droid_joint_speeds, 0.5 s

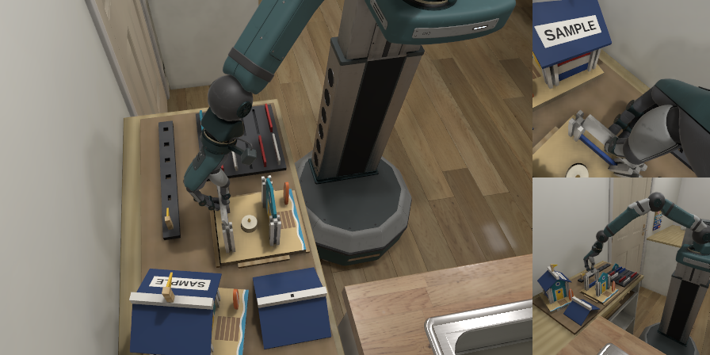R joints 59 56 76 25 31, 432 -551 1016, 18 30 -94, 10 -95 -28, 3, tips 15 37 125, 21 56 125, 4 54 126. Torso joints 807. Base. Camera 866 -542 1741, -54 11 -83, 19 98 1

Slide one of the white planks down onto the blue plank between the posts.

[-0.01, -0.02, 0.05, -0.03, -0.01, 1.00, 0.000, 0.000, 0.000, 0.000, 0.000, 0.000, 0.000, 0.000, 0.000, 0.000, 0.000, 0.000, 0.000]
